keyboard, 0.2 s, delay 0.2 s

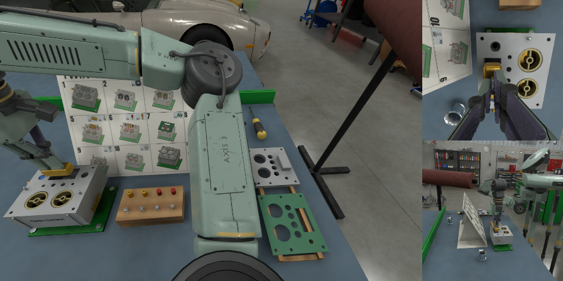R -346 308 248, 0 100 0, 7 0 -100, 3. Base. Head 13 45. Camera 1318, 0 70 71, 100 0 0

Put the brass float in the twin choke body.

> d2 e1 x3
